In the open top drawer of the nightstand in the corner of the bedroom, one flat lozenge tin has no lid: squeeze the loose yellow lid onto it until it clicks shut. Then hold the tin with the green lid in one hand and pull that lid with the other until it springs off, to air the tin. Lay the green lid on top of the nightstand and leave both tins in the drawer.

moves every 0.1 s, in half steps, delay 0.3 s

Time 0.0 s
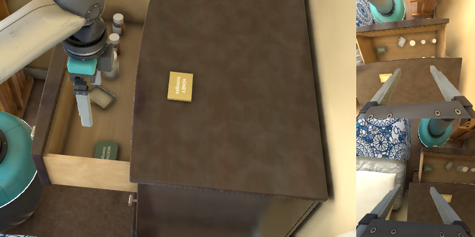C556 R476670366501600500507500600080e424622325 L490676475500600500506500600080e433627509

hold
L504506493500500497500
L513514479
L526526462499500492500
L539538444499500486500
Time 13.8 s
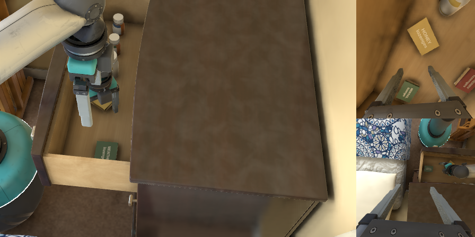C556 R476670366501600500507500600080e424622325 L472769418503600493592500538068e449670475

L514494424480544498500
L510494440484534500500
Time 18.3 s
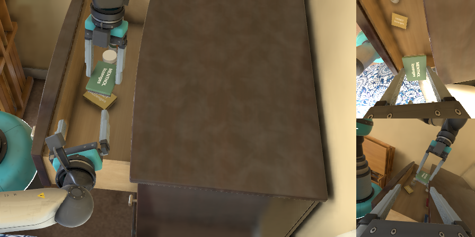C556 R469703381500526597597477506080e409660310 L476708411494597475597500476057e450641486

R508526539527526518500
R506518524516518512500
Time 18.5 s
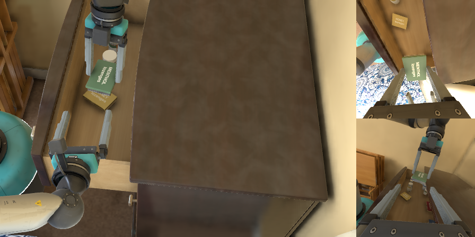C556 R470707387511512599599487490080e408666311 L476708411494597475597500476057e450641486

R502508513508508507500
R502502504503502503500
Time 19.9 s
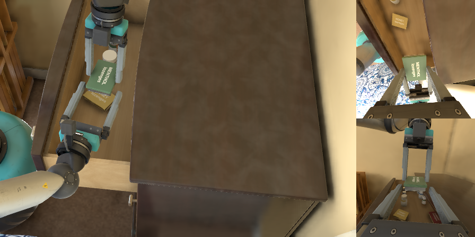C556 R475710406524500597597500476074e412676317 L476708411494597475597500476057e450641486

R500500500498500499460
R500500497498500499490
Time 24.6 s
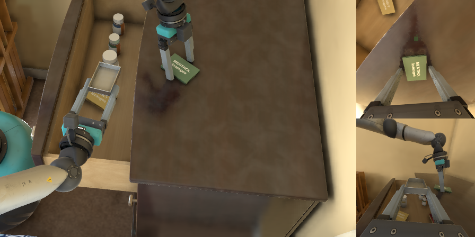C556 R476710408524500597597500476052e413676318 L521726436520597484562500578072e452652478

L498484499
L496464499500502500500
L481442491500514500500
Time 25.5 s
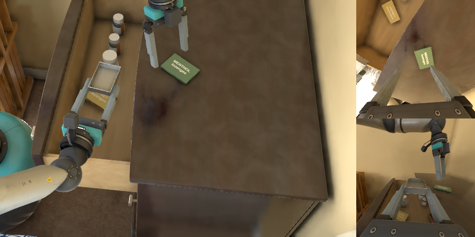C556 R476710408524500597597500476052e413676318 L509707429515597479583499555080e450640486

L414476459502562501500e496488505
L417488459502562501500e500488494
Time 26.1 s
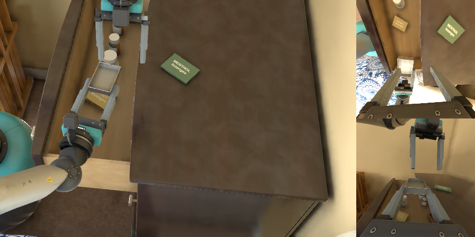C556 R476710408524500597597500476052e413676318 L482699415498597474599500489080e448637488

hold
L498500499499500502500
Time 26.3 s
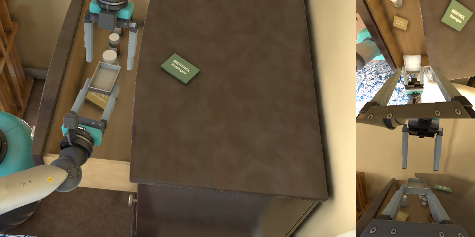C556 R476710408524500597597500476052e413676318 L478699413495597475598499478080e449637487

L500500500
L500502500500500500488
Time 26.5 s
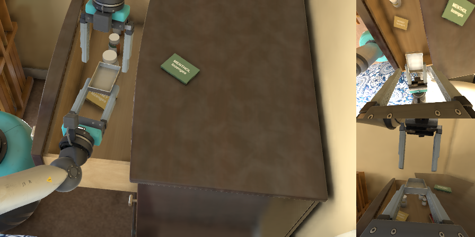C556 R476710408524500597597500476052e413676318 L477699412494597475597500476080e449637487

L501512498
L501526498
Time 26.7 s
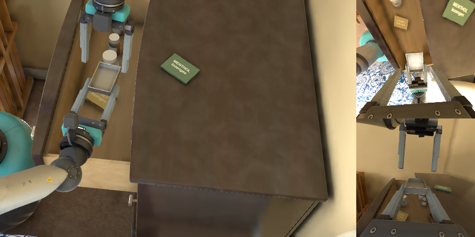C556 R476710408524500597597500476052e413676318 L477699412494597475597500476080e449637487

L501540498
L500546497
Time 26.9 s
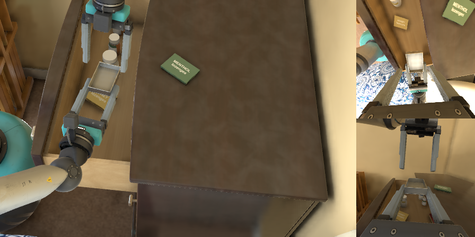C556 R476710408524500597597500476052e413676318 L477700412494597475597500476068e449638487

L501540498
L500528500
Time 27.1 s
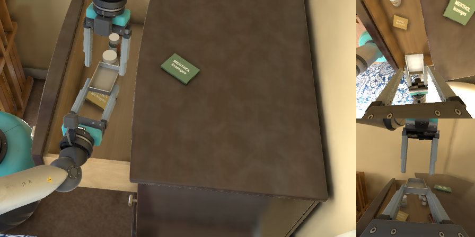C556 R476710408524500597597500476052e413676318 L477704412494597475597500476068e449640486

L500516500
L500506500500500500460
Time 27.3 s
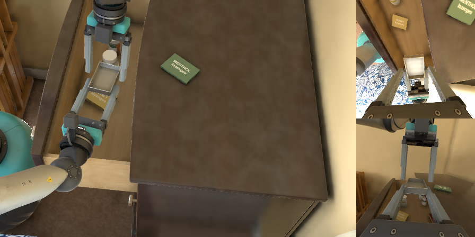C556 R476710408524500597597500476052e413676318 L477709412493597475597500476068e450642486

L500500500500500500460
L500498500500500500460
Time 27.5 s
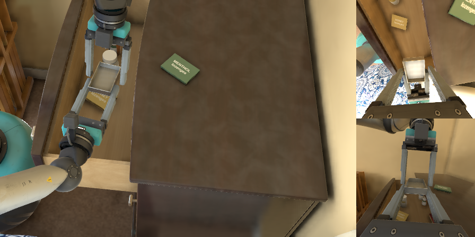C556 R476710408524500597597500476052e413676318 L477711412494597475597500476068e450643486

L500498500498500499460
L501498498498500499490
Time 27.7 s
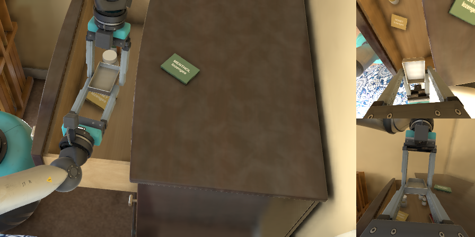C556 R476710408524500597597500476052e413676318 L477711412493597475597500476055e450643486

L501498498500500500490
L501500498500500500490
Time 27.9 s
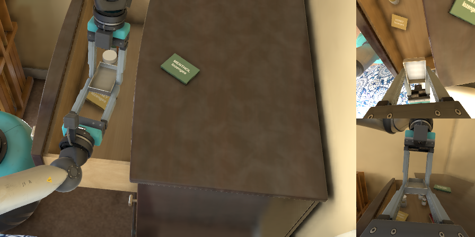C556 R476710408524500597597500476052e413676318 L477711412494597475597500476052e450643486

hold
hold
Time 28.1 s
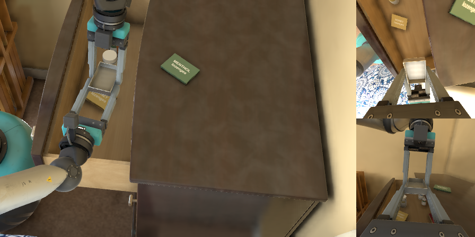C556 R476710408524500597597500476052e413676318 L477711412493597475597500476052e450643486

hold
hold
R499500502500500500520
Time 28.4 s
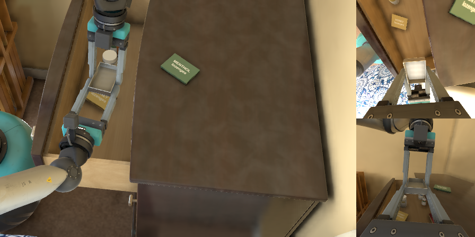C556 R476710408524500597597500476052e413676318 L477711412493597475597501476052e450643486

hold
hold
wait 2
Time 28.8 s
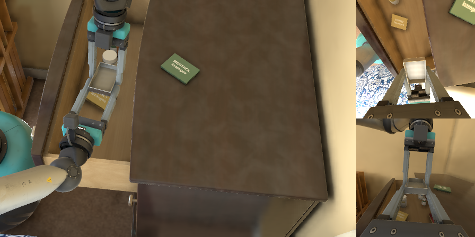C556 R476710408524500597597500476059e413676318 L477711412493597475597500476052e450643486

hold
R498498493500500500508
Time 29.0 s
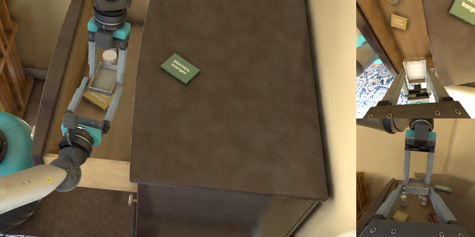C556 R476710408524500597597500476072e413676318 L477711412494597475597500476052e450643486

R494498479
R490496460
R485496441
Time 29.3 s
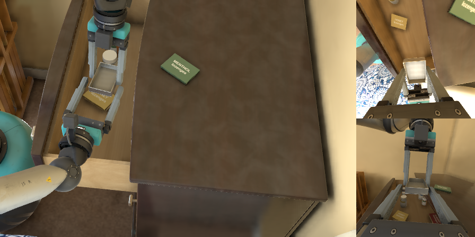C556 R476710408524500597597500476072e413676318 L477711412494597475597500476052e450643486

R480494423 L501508498500498500500
R478492414 L500522494e501502496
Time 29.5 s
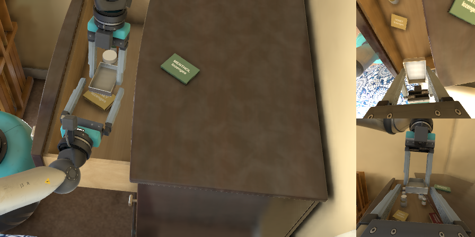C556 R475710405524500597597500476080e411675316 L477711412494597475597500476052e450643486

R479492409 L498548490500496500500
R476492409 L499572486500492500500
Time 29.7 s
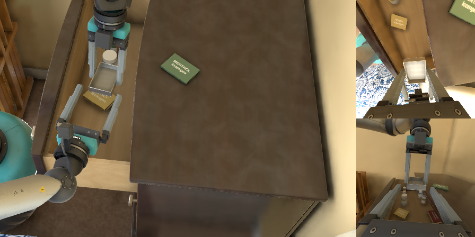C556 R473709398524500597597500476080e407672313 L477711412494597475597500476052e450644486

R476494412 L497592482500490500500
R479494421e482482487 L499598480498492499500
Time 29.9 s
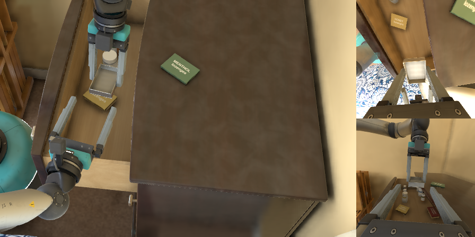C556 R471708388524500597597500476080e403670310 L477714411494597475597500477052e450645485

R484494433 L497602479498492499500
R488494453 L497604479500490500500e500552463
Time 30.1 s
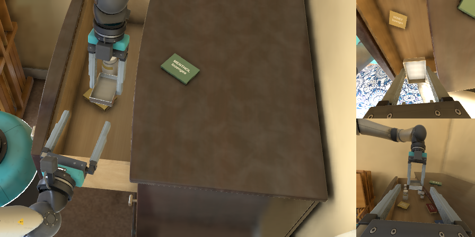C556 R468707378524500597597500476080e399668308 L477723409494597475598501480052e451651482

R493496472 L496604480501490498500
L499602480500490497500
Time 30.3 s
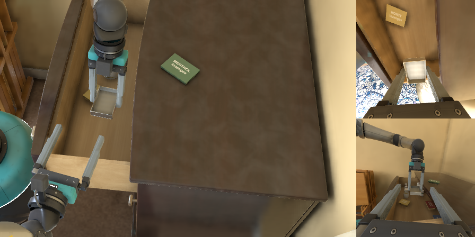C556 R466707369524500597597500476080e398666307 L476734407495597474599501483052e451657479

L499604480498490499500
L499600480498490499500
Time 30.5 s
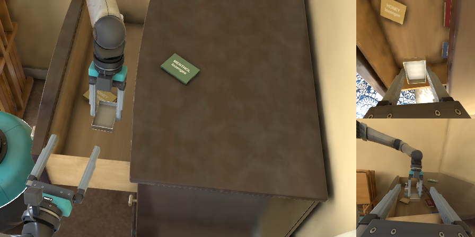C556 R465706365524500597597500476080e397665306 L476746405496597475599501487052e451663475

L498590485500492500500
L499572489501494498500
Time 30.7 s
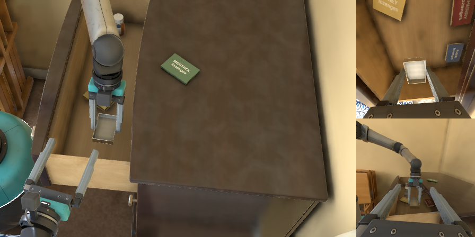C556 R465706364524500597597500476080e397665306 L476757403497597474600500491052e450670470

L501552493e485528471
L500534497e490516481
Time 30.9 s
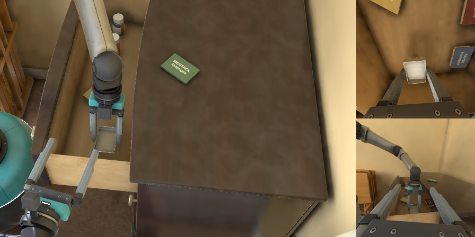C556 R465706364524500597597500476080e397666306 L475768400498597474600501494052e447677465

L500520500
hold
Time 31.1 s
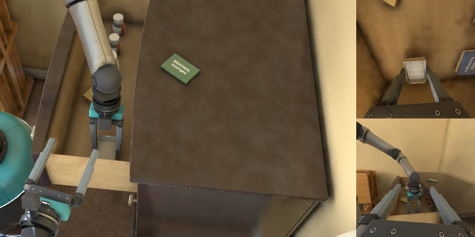C556 R465706364524500597597500476080e397666306 L475775399499597474600500496052e446681462

L500502500
hold
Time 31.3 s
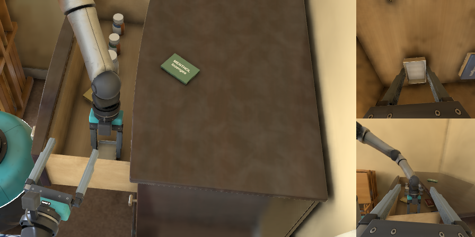C556 R465706364524500597597500476080e397665306 L475779399499597475600500496052e445682460

hold
L500500500500500500513
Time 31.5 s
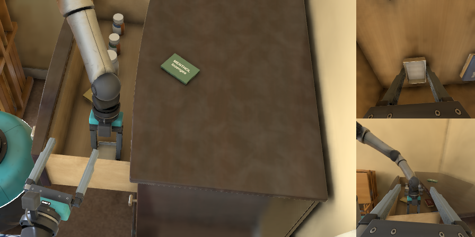C556 R465706364524500597597500476080e397666306 L475779399499597475600500496052e445682460

hold
hold
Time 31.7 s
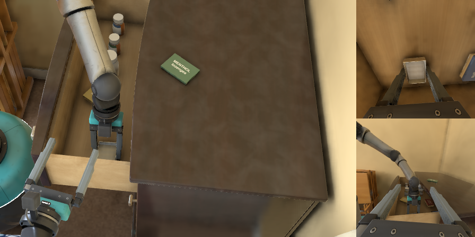C556 R465706364524500597597500476080e397666306 L475779399499597475600500496052e445682460

hold
L500490500
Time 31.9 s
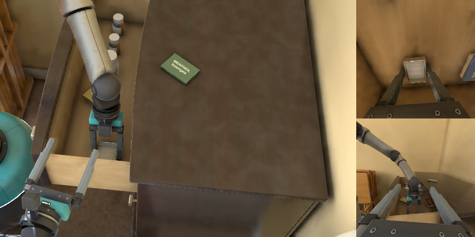C556 R465706364524500597597500476080e397666306 L475779399499597475600500496064e445682460

L500476500
L496454505
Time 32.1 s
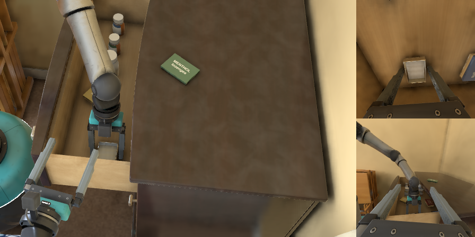C556 R465706364524500597597500476080e397666306 L475779399499597475600500496065e445682460

L491430511
L487412515e524436551
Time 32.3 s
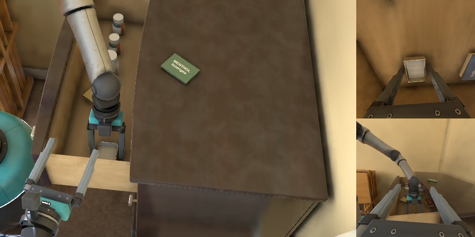C556 R465706364524500597597500476080e397666306 L475777399499597475600500496065e445681462

L481404518e520430553
L477400520e513432552
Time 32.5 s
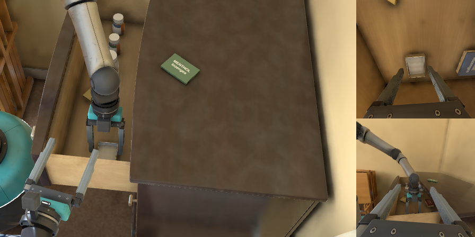C556 R465706364524500597597500476080e397666306 L474769400499597474600500496065e448676466

L479400521e507434549
R500502500 L479400521e503438545
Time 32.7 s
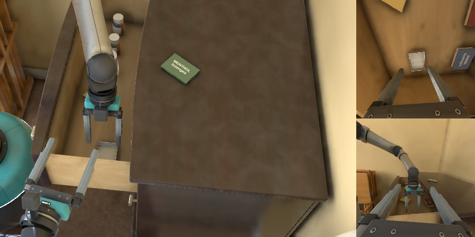C556 R465706364524500597597500476080e397666306 L473759402500597474600499496065e450668472

L479402521e499438544
L480402520
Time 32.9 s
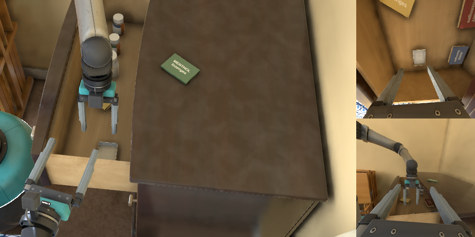C556 R465706364524500597597500476080e397665306 L470748404500597474600499496065e451661478

L480410520
L484422515
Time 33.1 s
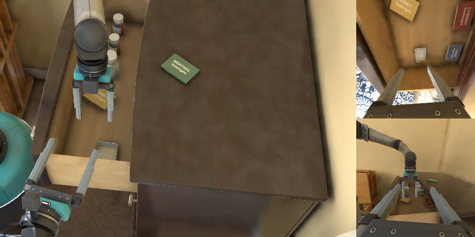C556 R465706364524500597597500476080e397666306 L468737407500597474600499496065e451654482

L488446511
L493470505
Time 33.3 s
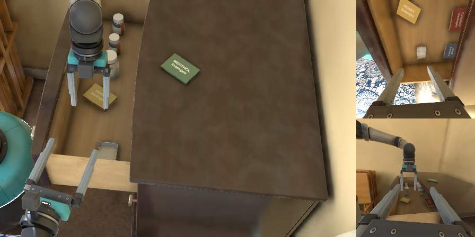C556 R465706364524500597597500476080e397666306 L466727409500597474600499496065e450648486

L497488503
hold
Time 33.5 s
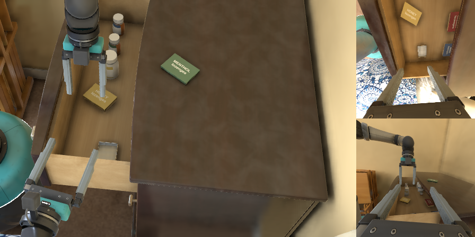C556 R465706364524500597597500476080e397666306 L464720410500597474600499496065e449645489

hold
hold
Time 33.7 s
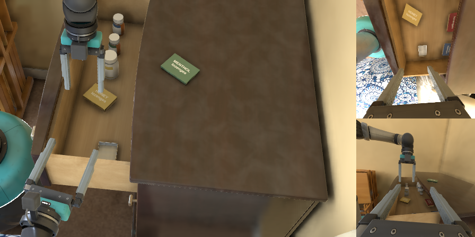C556 R465706364524500597597500476080e397666306 L464719410499597474600500496065e449644489

hold
hold
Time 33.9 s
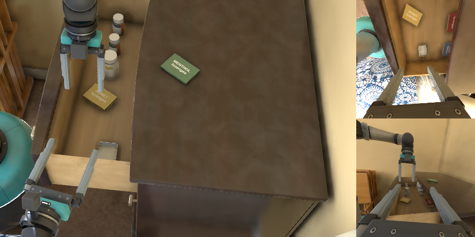C556 R465706364524500597597500476080e397666306 L464719410499597474600500496065e449644489

hold
hold
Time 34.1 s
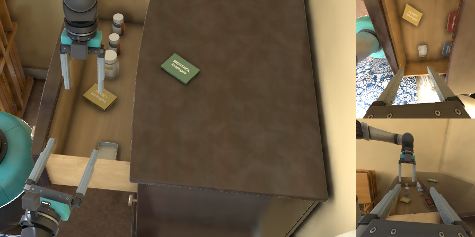C556 R465706364524500597597500476080e397666306 L464719410499597474600500496065e449644489

hold
hold
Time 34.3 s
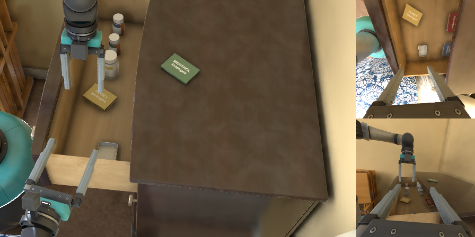C556 R465706364524500597597500476080e397666306 L464719410499597474600500496065e449644489

hold
